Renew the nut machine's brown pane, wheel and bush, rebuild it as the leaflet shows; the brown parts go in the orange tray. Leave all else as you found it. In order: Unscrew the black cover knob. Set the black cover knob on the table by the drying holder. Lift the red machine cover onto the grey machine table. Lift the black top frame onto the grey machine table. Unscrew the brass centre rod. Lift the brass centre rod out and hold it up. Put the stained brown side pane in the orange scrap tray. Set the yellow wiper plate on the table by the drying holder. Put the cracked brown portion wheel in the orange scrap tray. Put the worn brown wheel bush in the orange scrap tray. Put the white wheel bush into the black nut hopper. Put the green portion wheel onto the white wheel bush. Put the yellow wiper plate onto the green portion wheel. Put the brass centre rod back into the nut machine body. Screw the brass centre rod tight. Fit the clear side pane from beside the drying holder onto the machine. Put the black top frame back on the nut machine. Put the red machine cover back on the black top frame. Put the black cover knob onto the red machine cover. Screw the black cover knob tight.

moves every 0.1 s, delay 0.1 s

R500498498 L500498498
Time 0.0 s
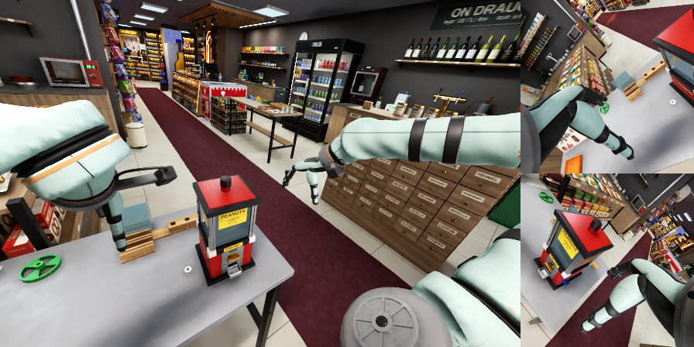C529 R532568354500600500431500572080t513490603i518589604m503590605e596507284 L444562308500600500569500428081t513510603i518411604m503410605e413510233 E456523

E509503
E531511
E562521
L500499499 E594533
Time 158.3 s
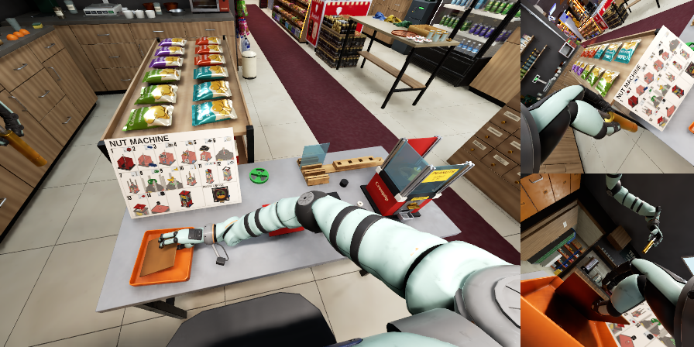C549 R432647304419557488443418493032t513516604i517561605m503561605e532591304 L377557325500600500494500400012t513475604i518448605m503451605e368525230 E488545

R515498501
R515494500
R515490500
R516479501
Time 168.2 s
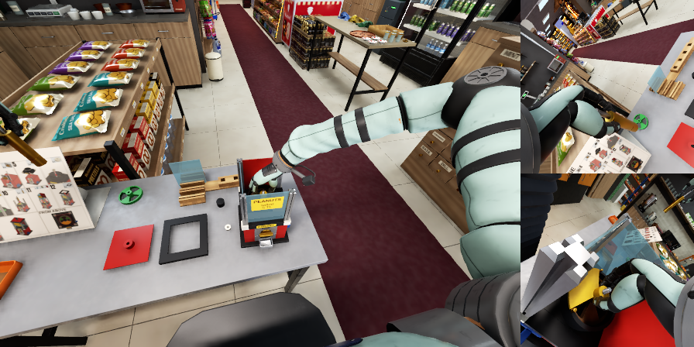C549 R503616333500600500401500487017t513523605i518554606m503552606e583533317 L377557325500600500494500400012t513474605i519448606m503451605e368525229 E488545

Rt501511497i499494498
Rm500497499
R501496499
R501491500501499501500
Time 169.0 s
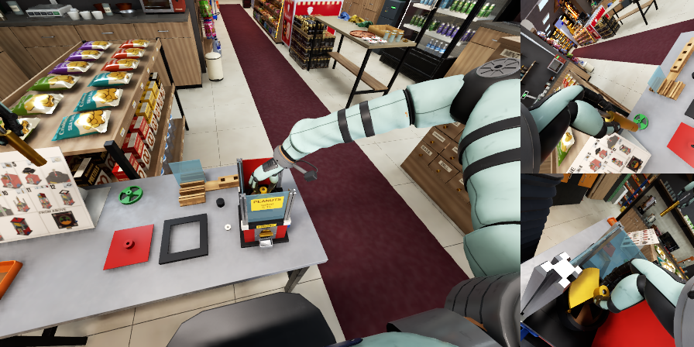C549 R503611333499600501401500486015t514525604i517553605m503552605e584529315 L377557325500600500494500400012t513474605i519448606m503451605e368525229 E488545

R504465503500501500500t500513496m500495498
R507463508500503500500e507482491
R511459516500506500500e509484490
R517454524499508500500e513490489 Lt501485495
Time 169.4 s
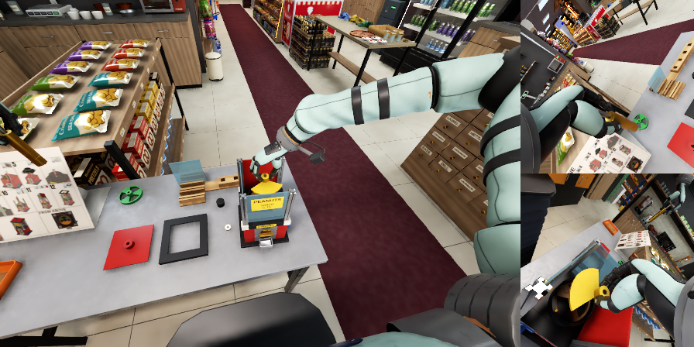C549 R504597336499600501401500488014t513526604i518553605m503552605e587522312 L377557325500600500494500400012t515474605i518448605m503452605e368525229 E488545

R522457532500509500500e513496491
R527466539500510500500e510505496
R530477545500510500500e507513501
R532490549500510500500e502522507
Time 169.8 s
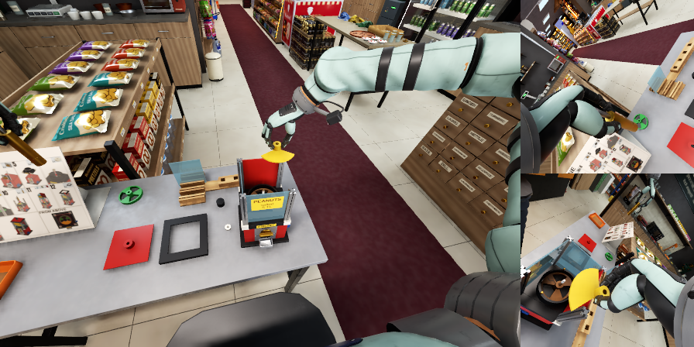C549 R513579350500600501400499502014t513526604i518553605m503552605e593519308 L377557325500600500494500400012t514474605i518448605m503452605e368525229 E488545

R532505548500510500500e499528510
R529521544501511500500e496528511
R522537533501512499500
R513551518501512499500
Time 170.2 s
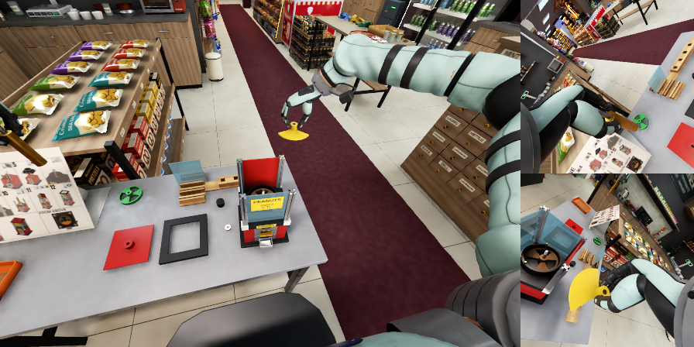C549 R526581371499600500401499517014t513526604i518553605m503552605e593530311 L377557325500600500494500400012t514474605i518448605m503452605e368525229 E488545

R506558507501511500500
R502560501501509500500e498525503 Lt500485496
R501561499502509500500e495525505
R500562498501509500500
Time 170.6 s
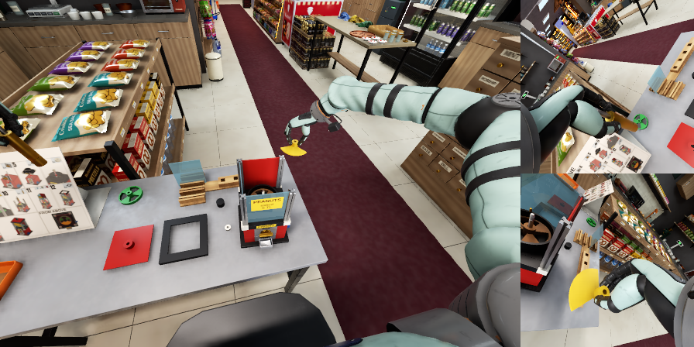C549 R530605376500600499406500533014t513526604i518553605m503553605e592541313 L377557325500600500494500400012t514474605i518448605m503452605e368525229 E488545

R500561498501509500500
R500561498501509500500
R500560497501508500500
R500556497501507500500e483534501
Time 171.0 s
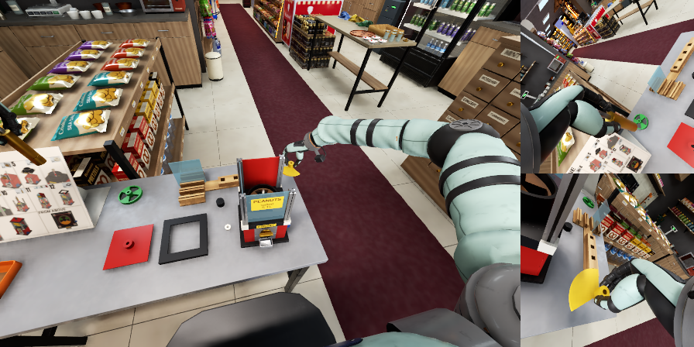C549 R530632376500600500411500546014t513526604i518553605m503553605e589555314 L377557325500600500494500400012t513475605i518448605m503452605e368524229 E488545

R499546498501505500500e483530500
R499534498e486527498
R500521497501501499500e491519498
R500508498
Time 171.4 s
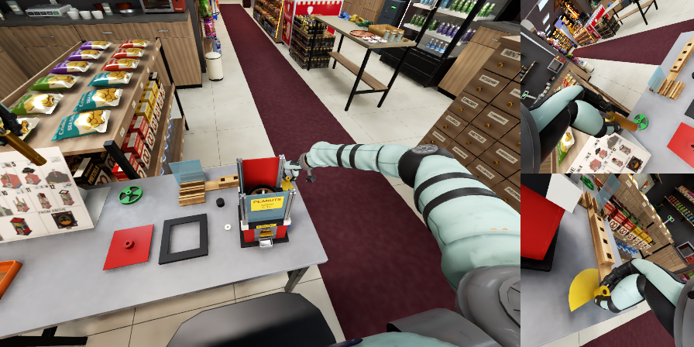C549 R530653376500600500415500552014t513526604i518553605m503553605e583568314 L377557325500600500494500400012t513475605i518448605m503452605e368524229 E488545

R500501498501500500500
hold
hold
hold
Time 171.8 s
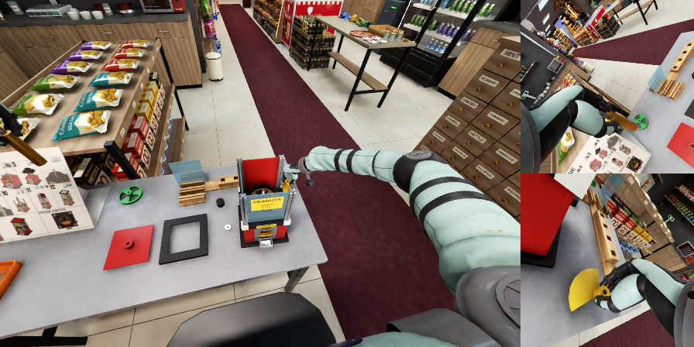C549 R530655376500600500415500553014t513526604i518553605m503553605e583570314 L377557325500600500494500400012t513475605i518448605m503452605e368525229 E488545

hold
R500498499
hold
R500498499
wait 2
R501505498
R501511498
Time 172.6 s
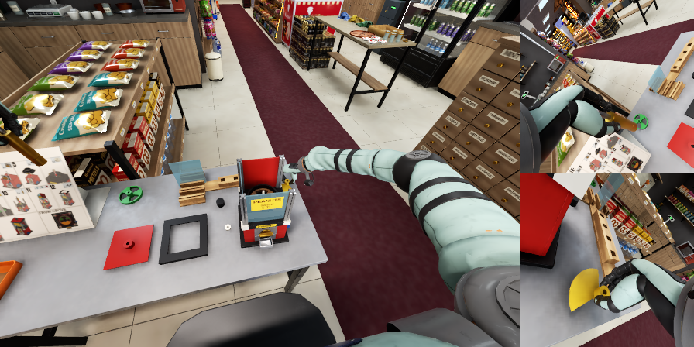C549 R530655376500600501415500553014t513526604i518553605m503553605e582570314 L377557325500600500494500400012t513475605i518448605m503452605e368525229 E488545

R501511498500501500500
R500508498
R501504498t500511497
hold
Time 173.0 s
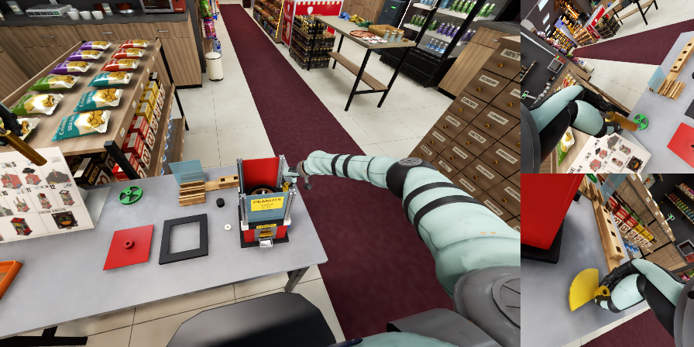C549 R530660376500600500416500554014t513526604i518553605m503553605e581575313 L377557325500600500494500400012t513475605i518448605m503452605e368525229 E488545

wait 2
Rt500506499i500496499m500497499
Rt501500500i500501500m500500501
R501498499t500499500m500501500
Rt500499500i500502500m500502500
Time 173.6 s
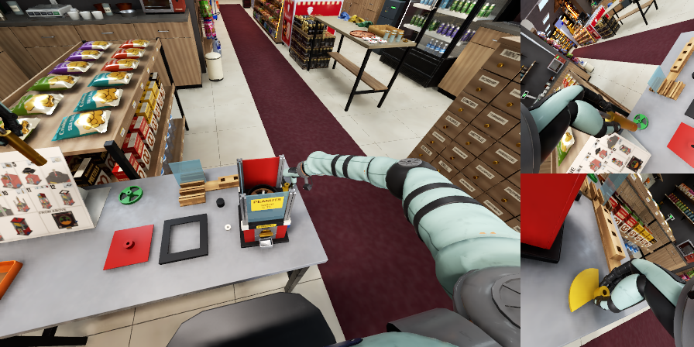C549 R530660376500600500416500554016t513524605i518553605m503553606e581575313 L377557325500600500494500400012t513475605i518448605m503452605e368525229 E488545

Rt500498500i500502500m500502500
Rt500498500i500503500m500503500
Rt500494500i500507500m500507500
hold
hold
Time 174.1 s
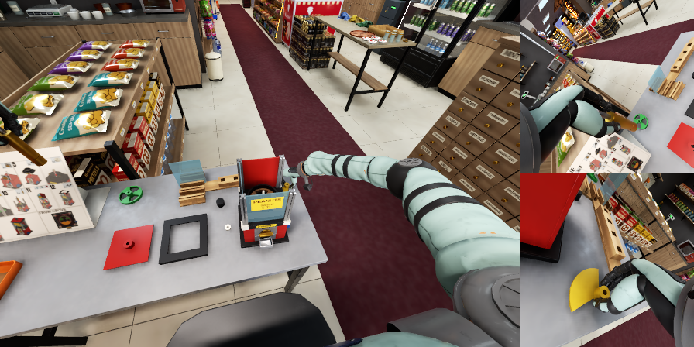C549 R530660376500600500416500554026t512520605i518559605m503559606e581575313 L377557325500600500494500400012t513475605i518448605m503452605e368525229 E488545

Rm501502500
hold
Lt501484494m500502499
hold
hold
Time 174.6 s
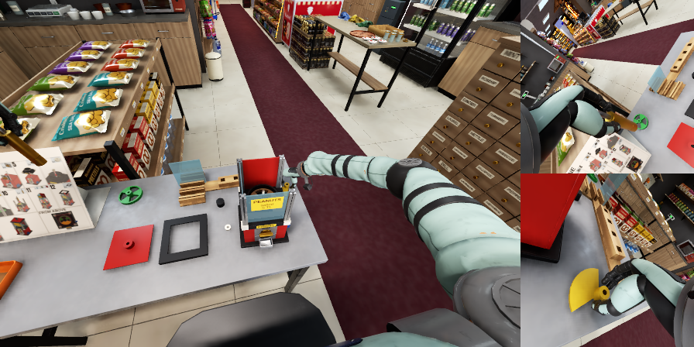C549 R530660376500600500416500554031t512517605i518562605m504562606e581575313 L377557325500600500494500400012t513474605i518448605m503451605e368525229 E488545

R500493499
R501485499
R502474497500499500500
R503462493e515466505
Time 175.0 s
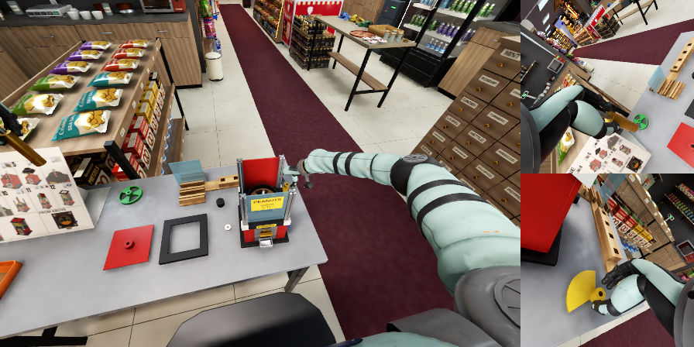C549 R530656376500600501415500553031t512517605i518562605m504562606e582573313 L377557325500600500494500400012t512474604i518448605m503451605e368525229 E488545

R508458482499496500500e524460499 Lt502485495
R515462468499492500500e533464490
R519467458499489501500e537470483
R521470453499488501500
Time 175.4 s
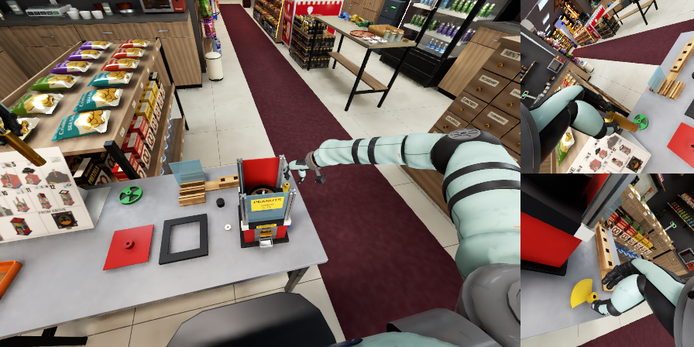C549 R535640366500600501411500546032t512517605i518562605m504562606e593556312 L377557325500600500494500400012t512474604i518448605m503451605e368524229 E488545

R519471452499487500500
R513469452499486500500
R502466455498485500500
R487464460498484500500
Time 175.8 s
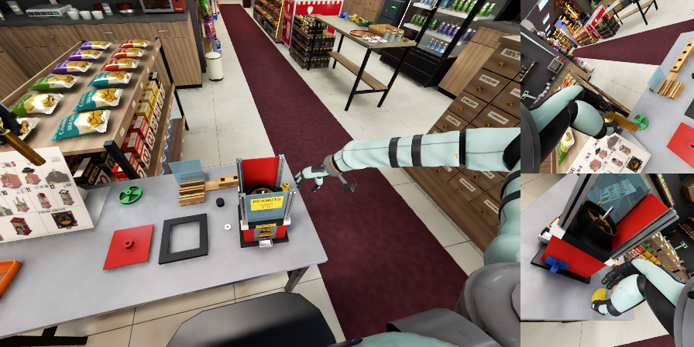C549 R541627346500600501404500528032t512517605i518562605m504562606e608544301 L377557325500600500494500400012t512474604i518448605m503451605e368525229 E488545

R472464469499484500500e496483502
R460466481499485500500e483486515
R453469490499486500500e474490523
R450472495499488500500
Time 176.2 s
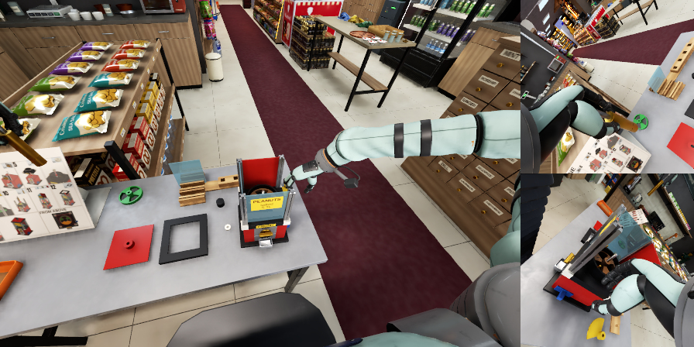C549 R527612335500600500400500505032t512517605i518562605m504562606e608536301 L377557325500600500494500400012t512474604i518448605m503451605e368525230 E488545

R451474497499489500500
R455477497500489501500 Lt503485495
R466488497500492501500
R481504498500496501500
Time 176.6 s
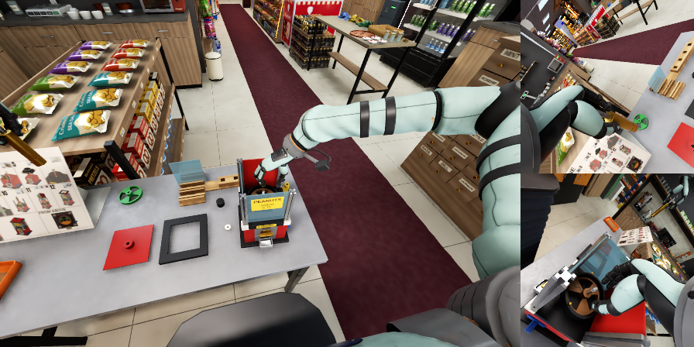C549 R506602333500600500401500489032t512517605i518562605m504562606e594534311 L377557325500600500494500400012t512474604i518448605m503451605e368525229 E488545

R493510498
hold
hold
hold
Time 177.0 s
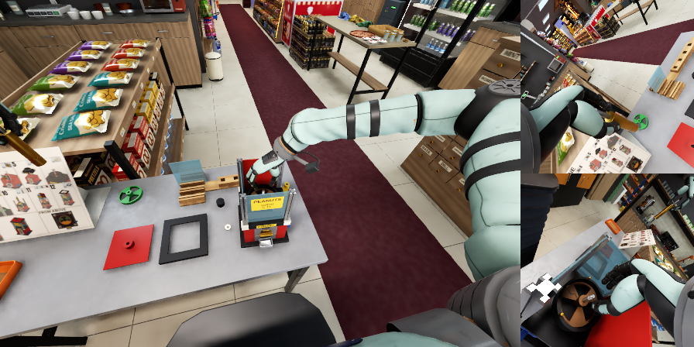C549 R503605333500600499401500487032t512517605i518562605m504562606e589536314 L377557325500600500494500400012t513474604i518448605m503451605e368525229 E488545

hold
hold
R501509499501499500500
R501521500e494509504
R501528500e492512505
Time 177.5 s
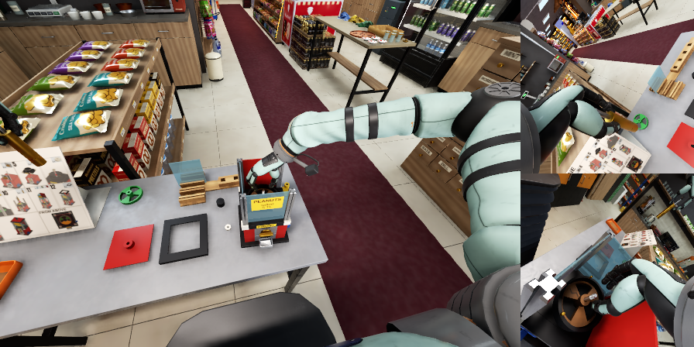C549 R503609333500600500401500486032t512517605i518562605m504562606e589537314 L377557325500600500494500400012t513474604i518448605m503451605e368525229 E488545

R501529499e495517504
R502523498e496517503
R502514499e496511502
R501506499e498506501
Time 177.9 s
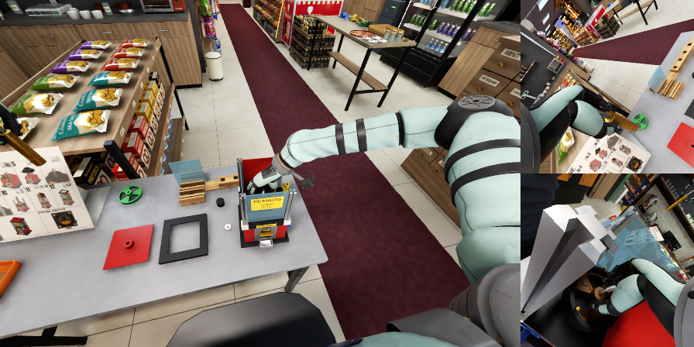C549 R503620333500600500401500486032t512517605i518562605m504562606e587543316 L377557325500600500494500400012t513474604i518448605m503451605e368525229 E488545

Re498503501
hold
hold
hold
hold
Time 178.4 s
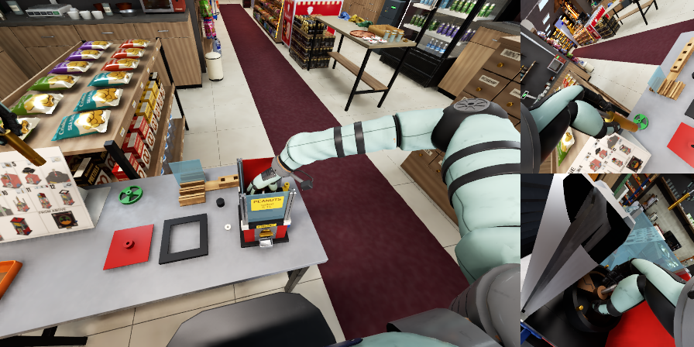C549 R503621333500600500401500486032t512517605i518562605m504562606e587544316 L377557325500600500494500400012t513474604i518448605m503451605e368525229 E488545

R502499499
hold
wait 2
Rt500506500i500495500m500494500
hold
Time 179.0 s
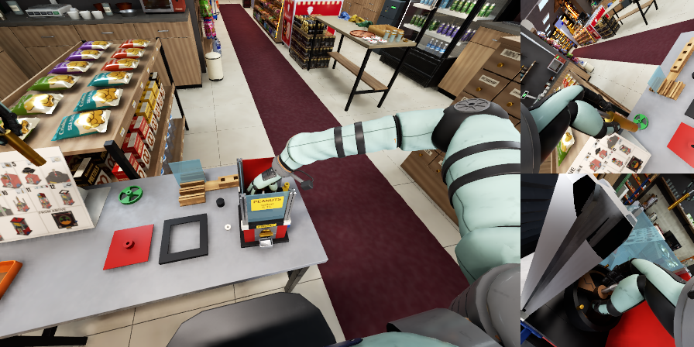C549 R503621333500600500401500486031t512517605i518561605m504562606e587544316 L377557325500600500494500400012t513474604i518448605m503451605e368525229 E488545

Rt500506500i500495500m500494500
Rt500505500i500495500m500494500
Rt500504500i500495500m500494500
Rt500500499i500495500m500494500
